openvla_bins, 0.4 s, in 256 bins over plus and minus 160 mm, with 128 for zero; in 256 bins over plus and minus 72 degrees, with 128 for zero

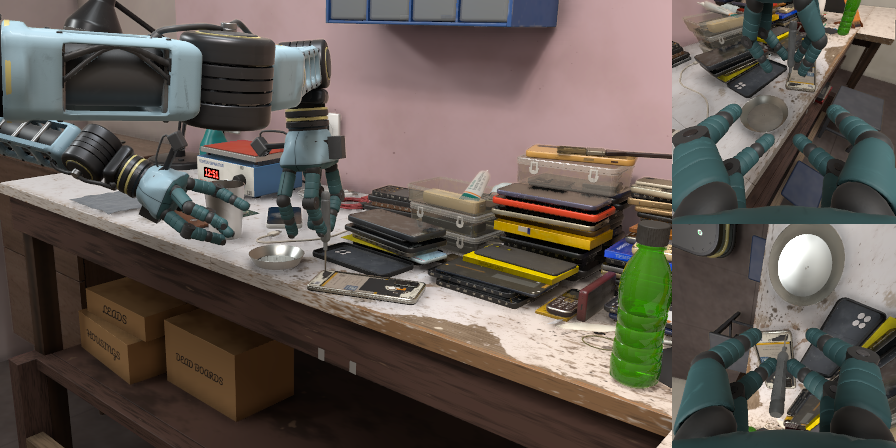R -31 0 1036, 6 99 16, 43 -17 89, 44, tips 19 -30 131, 19 30 131, -19 9 129, -19 -14 131. L -161 0 1065, 89 46 -3, -17 27 -95, 87, tips 19 52 131, 19 -51 131, -19 -18 131, -19 18 131. Camera 1070, 1 -96 -27

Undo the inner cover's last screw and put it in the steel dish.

127 128 127 128 121 127 100 128 128 128 128 128 128 128 128 128 128 128 128 128 128 128 128 128 128 197 128 128 128 128 128 128 128 128 128 128 128 128
